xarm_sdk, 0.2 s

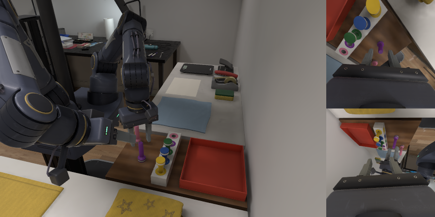R 417 -367 206, 33 69 -64, -94 14 -32, 51. L 406 -224 89, 0 -1 -100, -76 -65 1, 44. Base. Camera 623 -733 529, -23 83 -51, 97 26 -1
right.set_servo_cartesian([417.4, -367.4, 205.6, -153.2, 44.0, -79.3])
right.set_gripper_position(390)
left.set_servo_cartesian([406.0, -223.6, 89.0, 179.7, -0.3, -49.8])
left.set_gripper_position(339)
base.move(0.0, 0.0, 0.0)

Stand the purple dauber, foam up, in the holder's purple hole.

right.set_servo_cartesian([417.5, -367.5, 205.5, -153.3, 44.0, -79.4])
left.set_servo_cartesian([405.2, -221.9, 67.1, 179.7, -0.2, -49.8])
